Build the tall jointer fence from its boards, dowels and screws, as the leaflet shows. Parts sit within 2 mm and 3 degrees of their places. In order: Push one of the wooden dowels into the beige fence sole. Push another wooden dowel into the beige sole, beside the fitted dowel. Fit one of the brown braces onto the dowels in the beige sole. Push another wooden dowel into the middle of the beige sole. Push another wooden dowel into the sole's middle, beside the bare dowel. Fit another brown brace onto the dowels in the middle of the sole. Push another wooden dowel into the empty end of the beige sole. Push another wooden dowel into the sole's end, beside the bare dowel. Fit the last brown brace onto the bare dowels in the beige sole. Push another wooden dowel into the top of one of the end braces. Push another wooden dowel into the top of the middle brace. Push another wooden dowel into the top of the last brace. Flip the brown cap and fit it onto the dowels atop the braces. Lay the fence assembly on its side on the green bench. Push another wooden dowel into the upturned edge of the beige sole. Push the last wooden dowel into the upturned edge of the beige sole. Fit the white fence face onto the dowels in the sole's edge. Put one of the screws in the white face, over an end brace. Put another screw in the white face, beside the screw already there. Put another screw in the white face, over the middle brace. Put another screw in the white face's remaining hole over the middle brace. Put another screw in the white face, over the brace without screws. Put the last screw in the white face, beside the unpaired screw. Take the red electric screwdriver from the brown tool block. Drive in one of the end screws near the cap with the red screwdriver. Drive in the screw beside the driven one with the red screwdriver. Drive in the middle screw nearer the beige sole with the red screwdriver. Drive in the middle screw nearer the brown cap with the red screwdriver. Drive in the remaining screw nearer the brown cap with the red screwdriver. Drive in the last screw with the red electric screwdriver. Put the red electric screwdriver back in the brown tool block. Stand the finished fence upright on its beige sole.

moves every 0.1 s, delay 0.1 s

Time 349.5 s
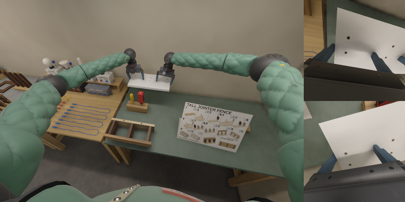C548 R523649436486599505403486518110e620561348 L466649446514599499598486483110e376588348

R472495446501499504500e506502497 L494496444500501496500
R472497446502499504500 L494497444
R472496448 L494497446500500496500
R472496446e501505499 L494498444500501496500
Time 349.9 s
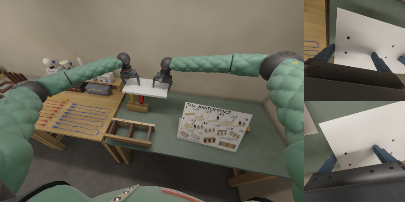C548 R516649415486599506403485518110e627559346 L459648425514599500597486482110e359588337

R472496445501499503500e500503500 L494497443501501496500
R472495446e498504501 L495496444
R472497446501499504500e495509502 L494497443
R472496447502499504500e493508503 L495496444500500495500
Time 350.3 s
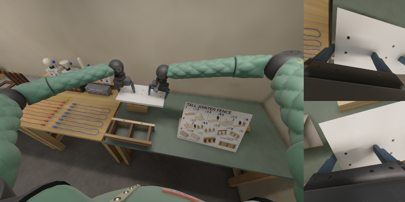C548 R508649393487599508403485518110e629558345 L451648404514599502597487482110e344587324

R473498446e492507504 L495498443
R473497447 L495498444500501495500
R472497446501499503500 L495498443
R472497447 L495498444500501496500
